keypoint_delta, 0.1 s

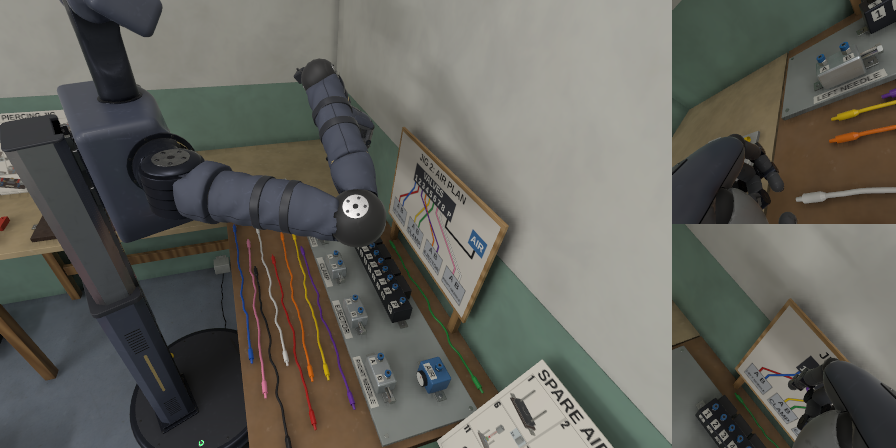R 50 415 803, -2 100 3, 81 0 59, 72, tips 15 -12 123, 15 106 124, 6 43 74, -10 40 66, -21 39 60. L -274 767 962, 7 100 3, -75 7 -65, 11, tips 18 -29 107, 17 -65 108, 7 -44 74, -10 -40 66, -21 -39 60. Base. Camera 843, 3 63 78, 100 -4 0

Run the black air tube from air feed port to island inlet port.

R502501500502501506495500500t500500500i500500500m500500500r500500500l501500500 L500500500500500500500500500t500500499i500500500m500500499r500500500l500500500 B500500500
